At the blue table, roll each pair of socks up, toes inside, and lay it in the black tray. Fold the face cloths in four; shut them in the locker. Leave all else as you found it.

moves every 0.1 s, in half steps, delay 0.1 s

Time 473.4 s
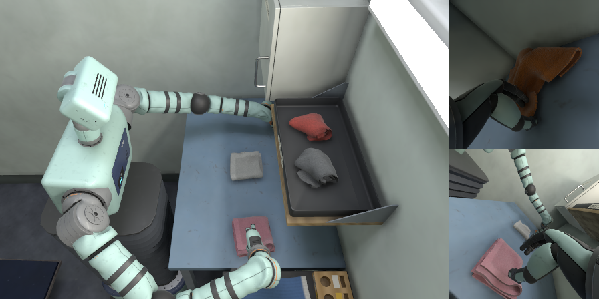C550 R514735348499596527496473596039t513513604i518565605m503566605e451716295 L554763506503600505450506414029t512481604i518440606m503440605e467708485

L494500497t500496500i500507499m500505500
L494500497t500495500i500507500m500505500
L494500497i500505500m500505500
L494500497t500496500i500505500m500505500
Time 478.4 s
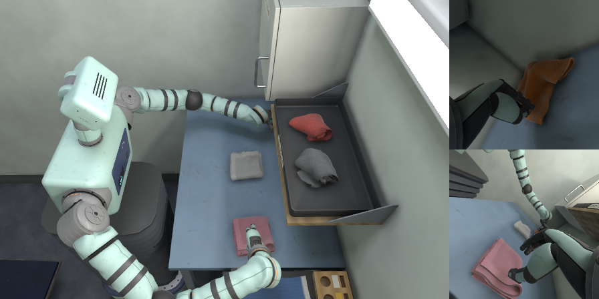C550 R514735348499596527496473596039t513513604i518565605m503566605e451716295 L550755501513597519443523421000t512460601i521459605m503462603e459712496

L503500508491508507500t497526501i501478502m499481502
L503502510491508507500t499517500m500487499
L503502510491508507500t501508501i498490499m501490500
L503502510491508505500t502502501i499493499m501495499
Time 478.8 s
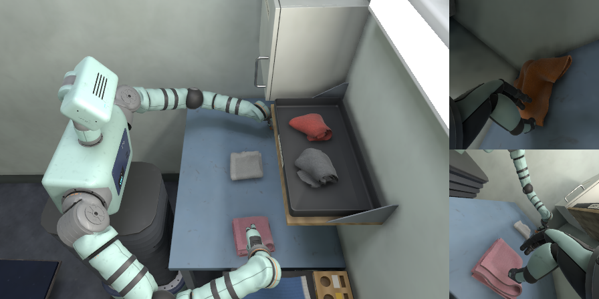C550 R514735348499596527496473596039t513513604i518565605m503566605e451716295 L552756503509599512438515423031t509484602i522440609m501442607e459710497

L503500510491506505500i498494498m501497500
L505500511491506507500t502499501i499495498
L505502509491508507500i499497498m501500500
L501504506493506505500i499501498
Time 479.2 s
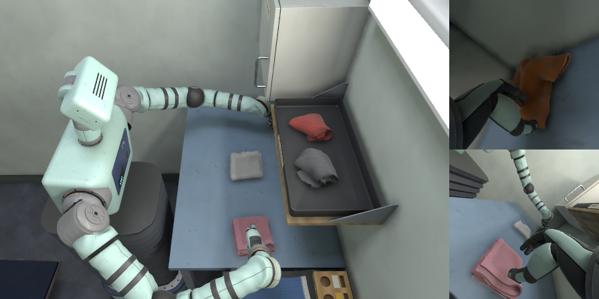C550 R514735348499596527496473596039t513513604i518565605m503566605e451716295 L553757505504600505434507426038t511487603i519435608m502437606e461708496

L498506504
L498508500498500500500t501499500
L498510500498500502500i499501499m500500499
L496506500
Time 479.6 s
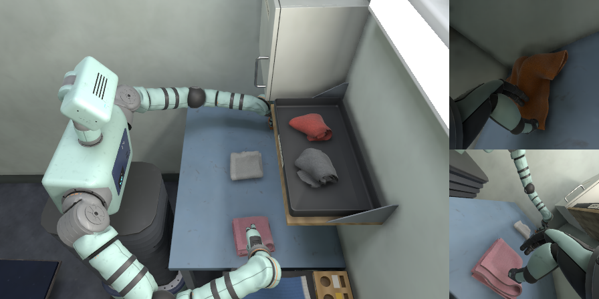C550 R514735348499596527496473596039t513513604i518565605m503566605e451716295 L553759506502600502432502427037t512486604i519436606m503437606e462708495

Lt501499501
hold
hold
L498500500
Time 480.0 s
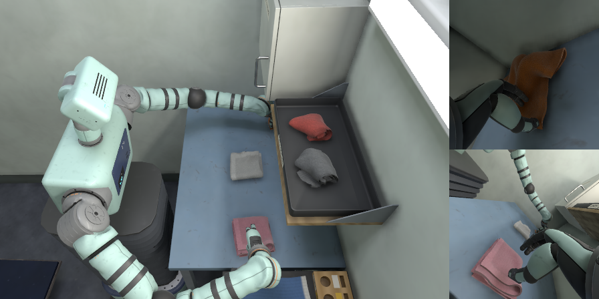C550 R514735348499596527496473596039t513513604i518565605m503566605e451716295 L553761506501600501431502427036t513485605i518437605m503437605e462708494

L498504500
L496504498
L496502500
L496502500
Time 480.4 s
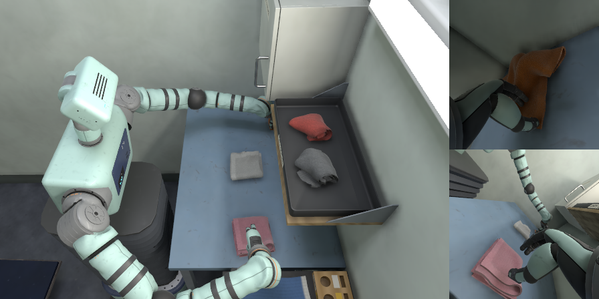C550 R515735348499596527496473596039t513513604i518565605m503566605e451716295 L553762506501600501432501427035t513485605i518437605m503437605e462708494

L496504500
hold
hold
hold
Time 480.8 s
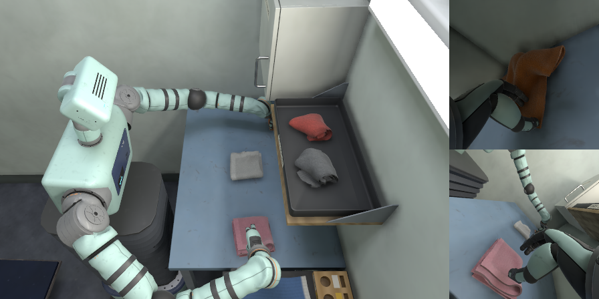C550 R514735348499596527496473596039t513513604i518565605m503566605e451716295 L553763506501600501431502427035t513484605i518437605m503437605e462708493

Lt500497499i500502500m500502500
Lt500495499i500505500m500504500
Lt500495500
Li500505500m500504500
Lt500497500i500505500m500504500
Lt500496500m500504500
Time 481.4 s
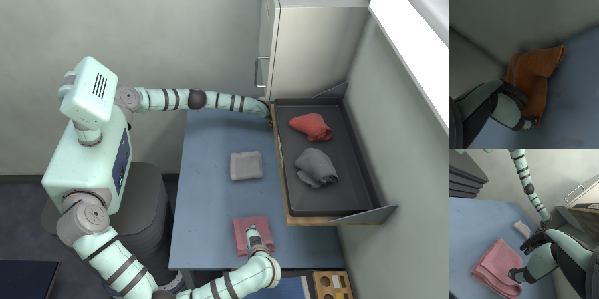C550 R514735348499596527496473596039t513513604i518565605m503566605e451716295 L553763506501600501431502427027t513480604i518441605m503440605e462708493

Lt500496500i500505500m500504500
Lt500496500i500505500m500504500
Lt500496500i500505500m500504500
Lt500496500i500505500m500504500
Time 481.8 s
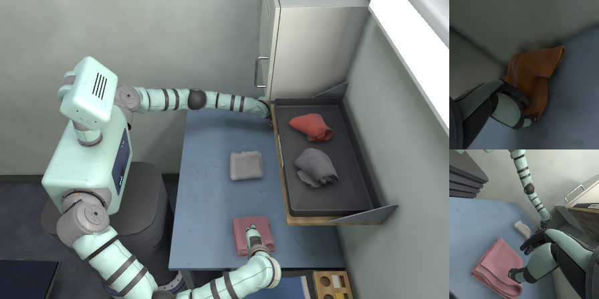C550 R514735348499596527496473596039t513513604i518565605m503566605e451716295 L553763506501600501431502427019t513477605i518447605m503445605e462708493

Lt500495500i500505500m500504500
Lt500495500i500505500m500504500
Lt500495500i500506500m500504501
Lt500495500i500506500m500504501
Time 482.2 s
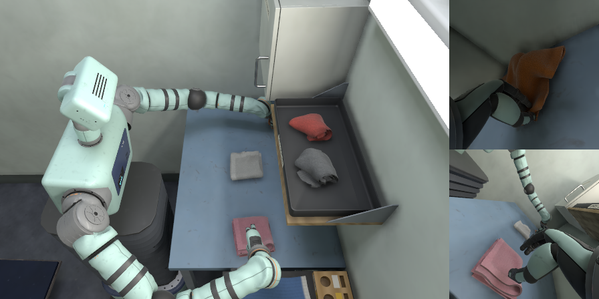C550 R514735348499596527496473596039t513513604i518565605m503566605e451716295 L553763506501600501431502427009t513473605i518452606m503450605e462708493

Lt500495500i500506499m500505500
L496500500t500494500i500507498m500506500
Lt500493500i500507498m500506500
Lt500497499i500502499m500506499
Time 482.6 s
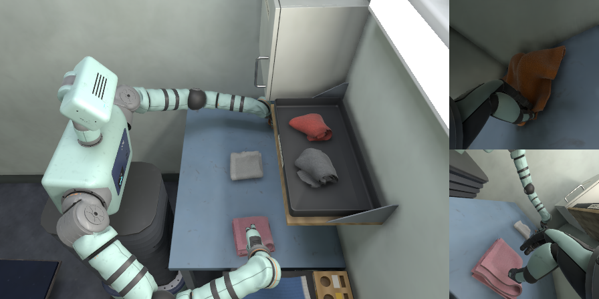C550 R514735348499596527496473596039t513513604i518565605m503566605e451716295 L553763506501600501431502427002t513470605i518456606m503455606e462708493

Lt500494498i499503499m500503499
Lt501483494i498510496m501506497
Lt503473489i498515493m501508495
Lt504466484i497520490m501510494
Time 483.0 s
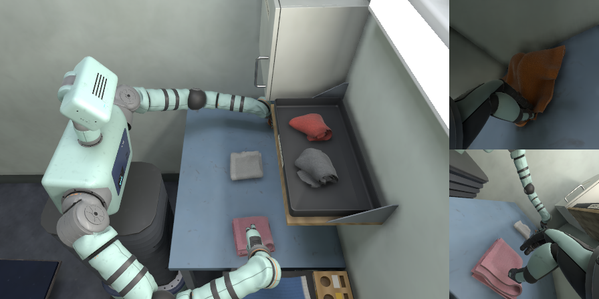C550 R514735348499596527496473596039t513513604i518565605m503566605e451716295 L553763506501600501431502427000t512469606i518458605m503458605e462708493

hold
Lt505475487i498515492
L496500500
Lm498508496
hold
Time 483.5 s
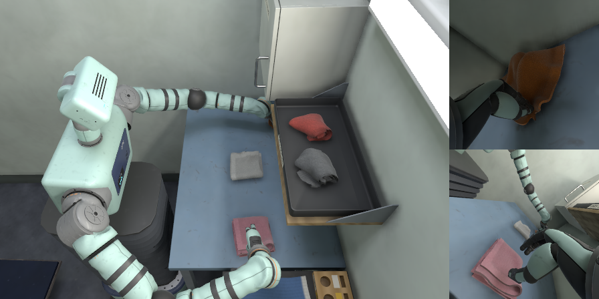C550 R514735348499596527496473596039t513513604i518565605m503566605e451716295 L553763506501600501431502427000t513461604i518462604m506460605e462709493

L496500498
hold
L494500499
L494500499
hold
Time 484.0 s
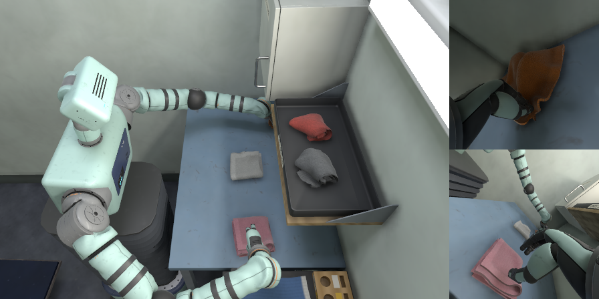C550 R514735348499596527496473596039t513513604i518565605m503566605e451716295 L553763505501600501431502427000t512460603i518462604m506460605e462709494

hold
L494500497
hold
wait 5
L496496500
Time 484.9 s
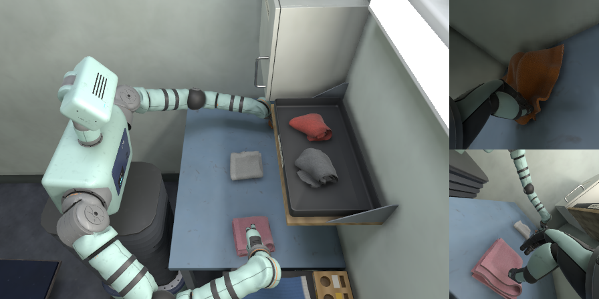C550 R514735348499596527496473596039t513513604i518565605m503566605e451716295 L553763505501600501431502427000t512460603i518462604m506460605e462709494

L496490500500500498500
L496486500502500498500
L496482500502500498500
L494480497502500496500
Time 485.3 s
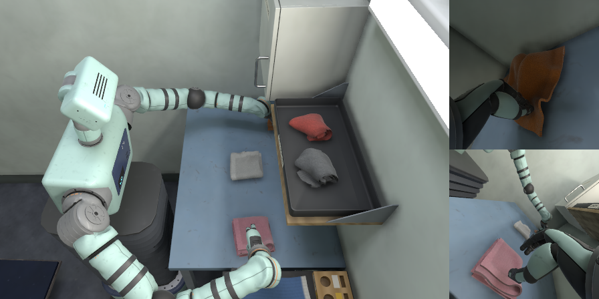C550 R515735348499596527496473596039t513513604i518565605m503566605e451716295 L553761505502600502431503427000t512460603i518462604m506460605e461709495

L494482495505500494500
L494482497504500496500
L494482497504500496500t501498499i499500500m498500499
L496488498
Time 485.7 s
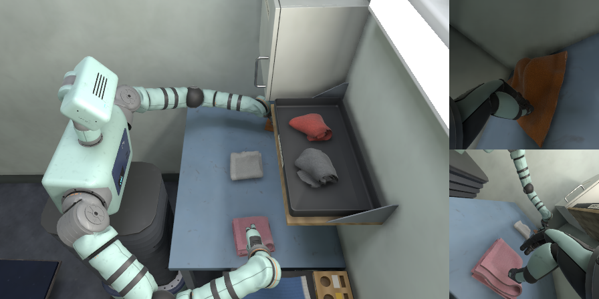C550 R514735348499596527496473596039t513513604i518565605m503566605e451716295 L552758505505600505432507427000t512460603i518462604m506460605e460709497

Lm498500500
Lt502492497i499505498m499502499
Lt502494497i500504498m499501499
L496496500t501500499i501500500m499499500
Lt500503500i501497501m499498501
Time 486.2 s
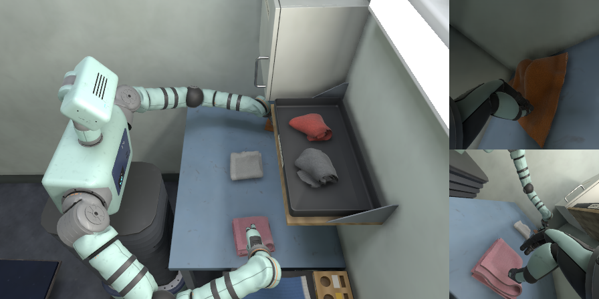C550 R515735348499596527496473596039t513513604i518565605m503566605e451716295 L552757504506600506432508427000t511460603i518461605m503459604e459709498

Lt500501500i500499501m500499501
L496496500500498500500i501499500m499499501
L494498501498490500500t500507501i501494501m500493501
L492498501498480500500t500519502i501482503m499483503
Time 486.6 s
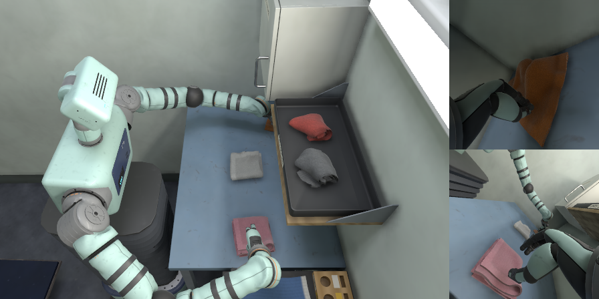C550 R514735348499596527496473596039t513513604i518565605m503566605e451716295 L552757505506600506433508426000t511461603i519460605m502458605e459709498

L490498503498476502500t500526501i501476502m499480502
L490498503498476502500i501482501m500484500
L490498501498476502500i500487499m501490498
L490498501496478502500t501504500i499493498e516492481
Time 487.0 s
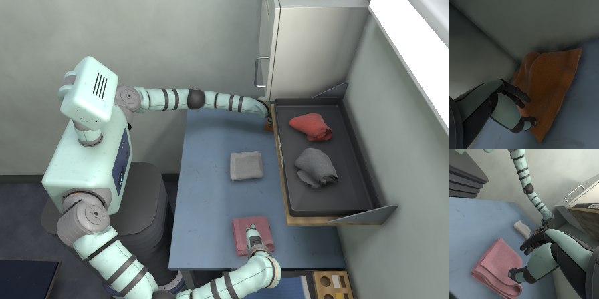C550 R515735348499596527496473596039t513513604i518565605m503566605e451716295 L550757505504600505447506415032t511484604i520440607m502439607e461709495

L490498503496476502500e516490481
L490496503498476502500i498499499
L490496501498478502500m501500500
L490500501498480502500t501499501i499501500m501501500
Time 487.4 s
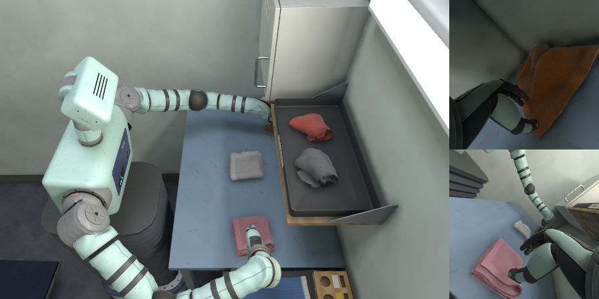C550 R514735348499596527496473596039t513513604i518565605m503566605e451716295 L549758506502600502463503407039t511486604i519435606m502435605e464708491

L492504501498488502500
L494506499
L496508500
L496510502
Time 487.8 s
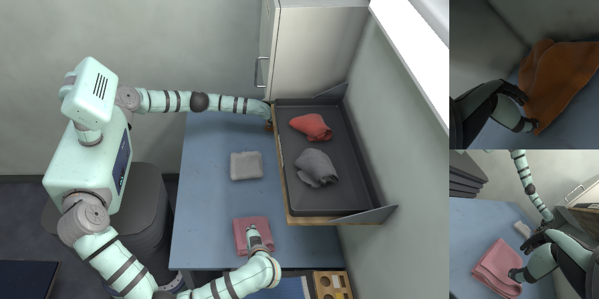C550 R514735348499596527496473596039t513513604i518565605m503566605e451716295 L548759506500600501470501405037t512486605i518436606m503436605e465708489

hold
hold
hold
L496500500
L496502500
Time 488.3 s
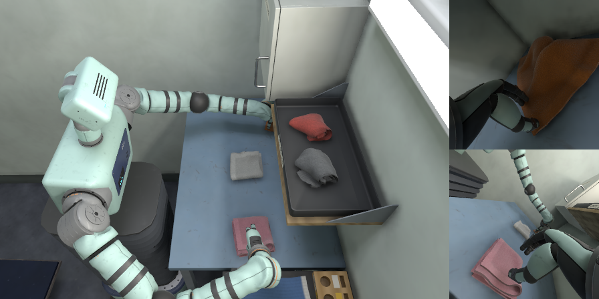C550 R514735348499596527496473596039t513513604i518565605m503566605e451716295 L548761506500600501470501405037t512485605i518436606m503436605e465708488

L496504498
L496504498
L496504500
L496504500
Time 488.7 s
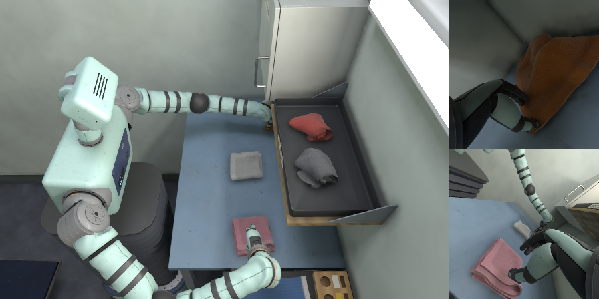C550 R514735348499596527496473596039t513513604i518565605m503566605e451716295 L548762506500600501470501405037t512485605i518436606m503436605e465709487

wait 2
Lt501500499i500500499
hold
Lt501496500i500504500m500503500
Lm500505500
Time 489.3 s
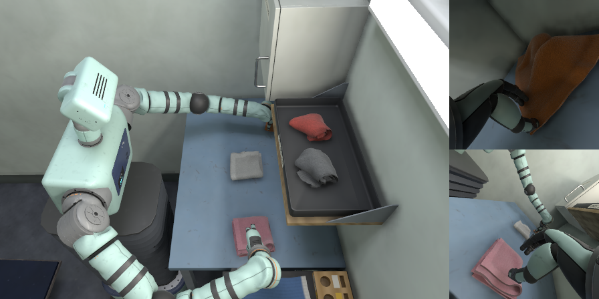C550 R514735348499596527496473596039t513513604i518565605m503566605e451716295 L548763506500600501470501405037t512485604i518436605m503436605e465709487

Lt500496500i500504500m500505500
Lt500495500i500506500m500505500
Lt500495500i500506500m500505500
Lm500505500
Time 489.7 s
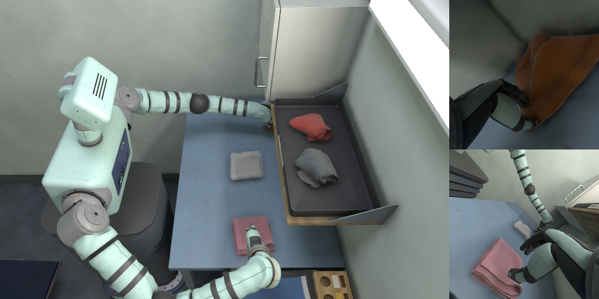C550 R514735348499596527496473596039t513513604i518565605m503566605e451716295 L548763506500600501470501405029t513482605i518440605m503441605e465709487

Lt500495500i500506500m500505500
Lt500495500i500506500m500505500
Lt500495500i500506500m500505500
Lt500495500i500507500m500505500
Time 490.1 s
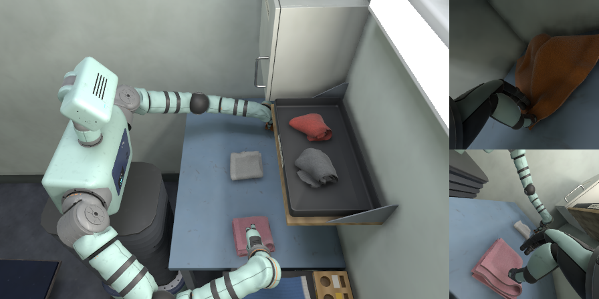C550 R514735348499596527496473596039t513513604i518565605m503566605e451716295 L548763506500600501470501405017t513477605i518447606m503447605e465709487

Lt500495500i500507500m500505500
Lt500494499i500507499m500505500
Lt500493500i500508499m500505500
Lt500493499i499508498m500506500
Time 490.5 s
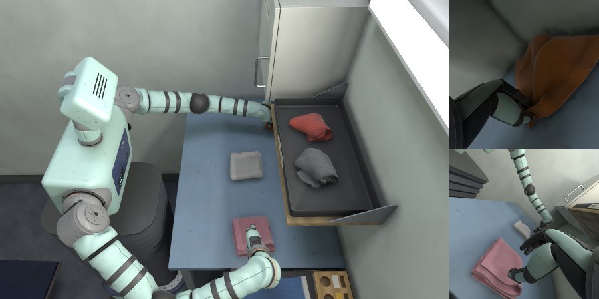C550 R514735348499596527496473596039t513513604i518565605m503566605e451716295 L548763506500600501470501405009t513474605i518453606m503452606e465709487

Lt500498499i499507498m500506499
Li499506498m500507499
Lt501485496i499508497m500505497
Lt503474491i498513494m501507495
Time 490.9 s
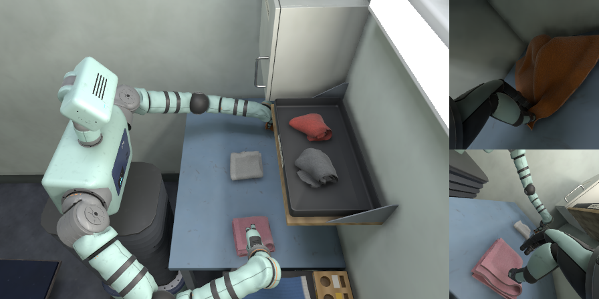C550 R514735348499596527496473596039t513513604i518565605m503566605e451716295 L548763506500600501470501405006t512475605i518458606m503455606e465709487

Lt504466486i498518491m501509494
Lt504469486m501508495
L496500500t503469486m500509496
Lt504469486
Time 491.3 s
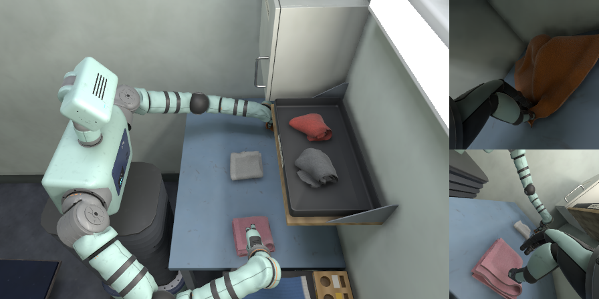C550 R514735348499596527496473596039t513513604i518565605m503566605e451716295 L548763506500600501470501405001t513471605i519458605m504457605e465709487

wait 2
Li498519490
hold
L494500499
hold
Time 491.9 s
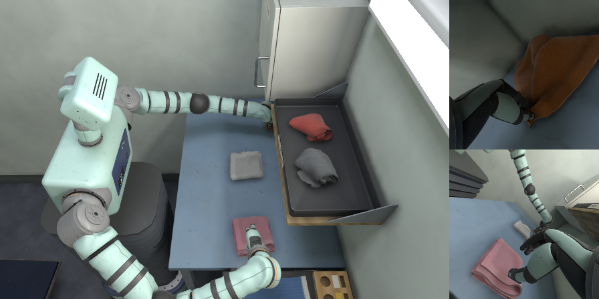C550 R514735348499596527496473596039t513513604i518565605m503566605e451716295 L548763506500600501470501405001t512471605i518458605m502457605e465709487

hold
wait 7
L496494498
L496488498502498500500
L496484500504498498500
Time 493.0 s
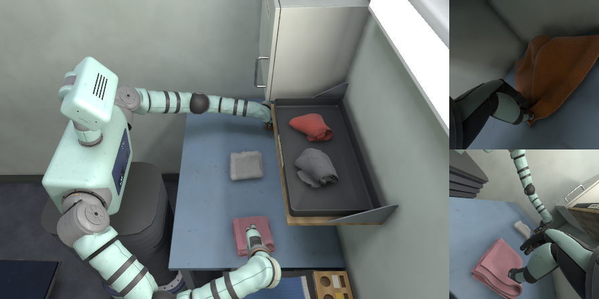C550 R514735348499596527496473596039t513513604i518565605m503566605e451716295 L548762505500600502470502405000t512471605i518458605m502457605e465709487

L496482500
L494480499502500498500
L494480499504502498500
L490476499506508499500
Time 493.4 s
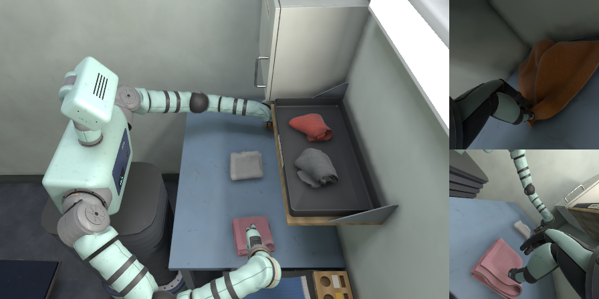C550 R514735348499596527496473596039t513513604i518565605m503566605e451716295 L548759505501600504470504405000t512471605i518458605m502457605e465709488

L486472499506514497500
L482472496506516497500
L482472498506516499500
L484470498506516499500
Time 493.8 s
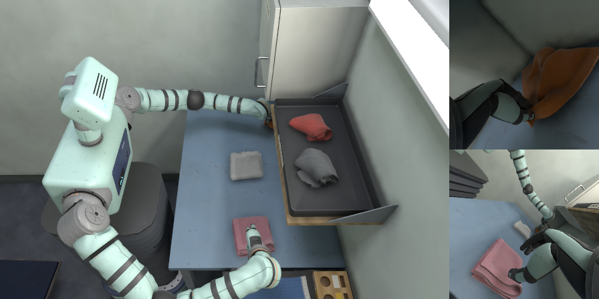C550 R514735348499596527496473596039t513513604i518565605m503566605e451716295 L545754505504599509461510409000t512471605i518458605m502457605e460711495

L484470496506516497500
L478470498504516496500e477492534
L474468500504518498500
L472470499502518498500
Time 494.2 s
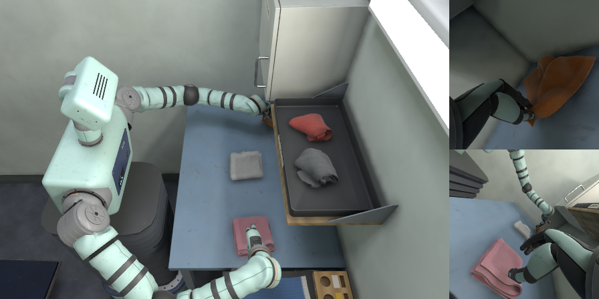C550 R515735348499596527496473596039t513513604i518565605m503566605e451716295 L542747505508599513450515415000t512470605i518458605m502457605e455710502

L474470498502518498500
L476468498502518498500
L474468498502518498500
L474468498502518498500
